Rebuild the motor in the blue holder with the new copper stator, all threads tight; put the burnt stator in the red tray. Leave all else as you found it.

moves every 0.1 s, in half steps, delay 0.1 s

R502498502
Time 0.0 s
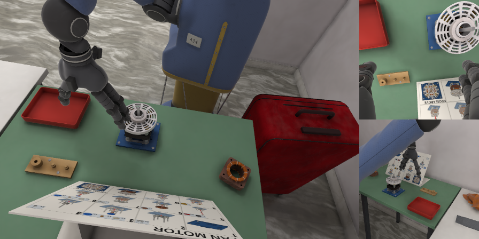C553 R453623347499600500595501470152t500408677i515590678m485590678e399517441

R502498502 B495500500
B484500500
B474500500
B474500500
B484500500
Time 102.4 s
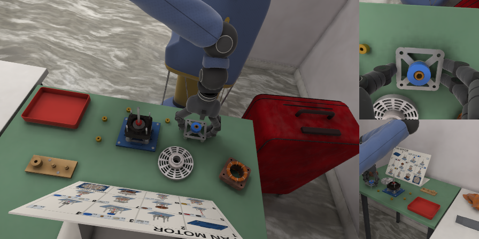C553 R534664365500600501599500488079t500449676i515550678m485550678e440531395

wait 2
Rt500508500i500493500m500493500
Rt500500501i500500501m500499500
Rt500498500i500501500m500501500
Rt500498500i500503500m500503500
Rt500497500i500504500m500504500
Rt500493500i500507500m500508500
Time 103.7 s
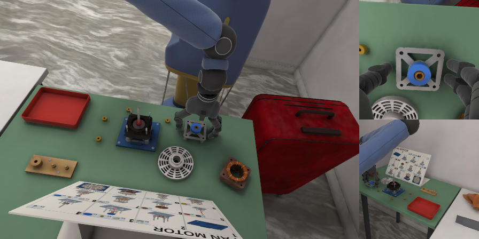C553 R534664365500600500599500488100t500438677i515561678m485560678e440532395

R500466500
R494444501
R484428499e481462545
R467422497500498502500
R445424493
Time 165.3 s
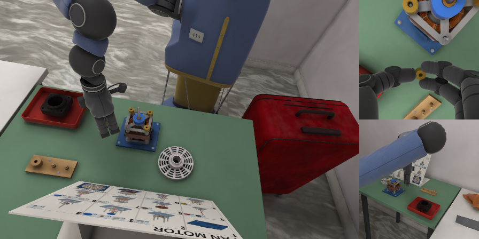C553 R458648352500600499551499414005t500484658i515512660m485511660e393536437

R572472503e533482472
R560486504e525490474
R537494502
hold
hold
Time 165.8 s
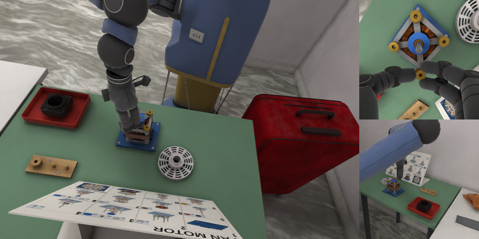C553 R473641352500600500551500414005t500484658i515512660m485511660e401531431

R502496502
hold
hold
hold
R504496501
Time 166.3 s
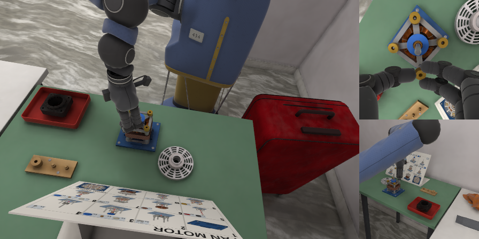C553 R473641352500600500551500414005t500484658i515512660m485511660e401531431

hold
hold
hold
R500512500493500497500
R500524500486500493500
R500526502489500494500
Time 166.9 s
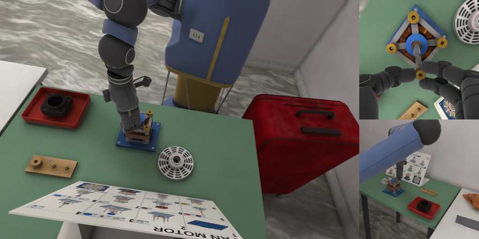C553 R474643352501600497551497414005t500484658i515512660m485511660e400532431

R503520503
R504516501498500500500
R504512501
hold
R502500502
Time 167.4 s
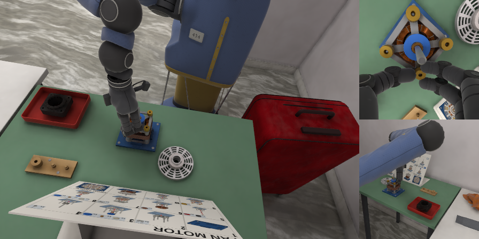C553 R474648352503600493551492414005t500483658i515511660m485511660e395537432

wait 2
Rt500503499i500497498m500497498
Rt500501500i500499500m500499500
Rt500498500i500501500m500501500
Rt500497500i500503500m500503500
Rt500496500i500504500m500505500
Rt500492501i500510500m500511500
Rt500493500i500512500m500512500
Rt500496500i500508500m500508500
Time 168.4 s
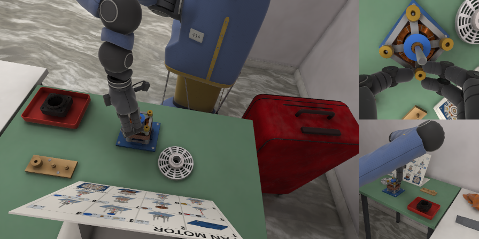C553 R474648352503600493551492414016t500478658i515516660m485516660e395537432

hold
hold
R502486502
R502466502e503486514
R502448502e504478520
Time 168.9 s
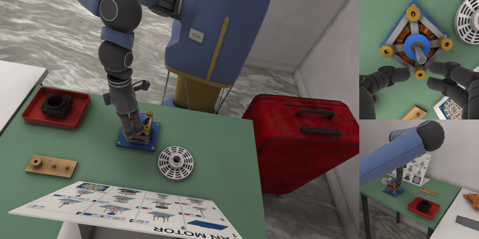C553 R474647352503600493551492414028t500474658i515524660m485524660e395537433

R502442502e504476520
R502456502e503484514
R502478500
hold
hold
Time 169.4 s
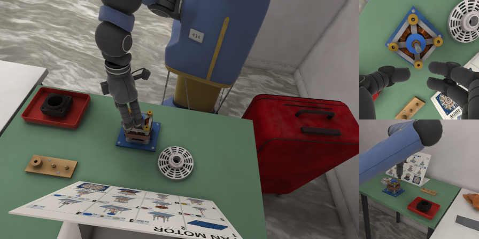C553 R474637352503600493551492414028t500474658i515524660m485524660e397531437

hold
hold
hold
R500498502
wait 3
Rt500496503i500504503m500504503
Rt500475512i500525512m500525512
